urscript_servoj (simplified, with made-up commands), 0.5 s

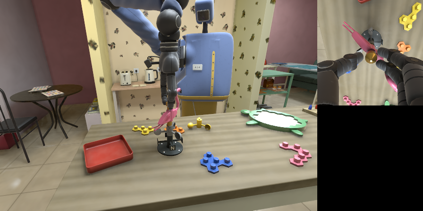R joints 131 31 -125 101 -72 31 -39, 775 -202 207, 1 0 -100, -97 -23 -1, 28, tips 0 -26 176, 15 25 178, -15 25 178. Torso joints 787. Camera 1355 -154 403, -93 -14 -34, -14 99 -4
servoj([2.2942, 0.5431, -2.1780, 1.7712, -1.2625, 0.5405, -0.6728])
rq_move(208)
set_thumb([0.000, -0.026, 0.176])
set_index([0.015, 0.025, 0.178])
set_middle([-0.015, 0.025, 0.178])
set_torso([0.787])

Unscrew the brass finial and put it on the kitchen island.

servoj([2.2369, 0.5719, -2.0847, 1.7599, -1.3517, 0.5022, 0.2840])
rq_move(207)
set_middle([-0.015, 0.024, 0.178])
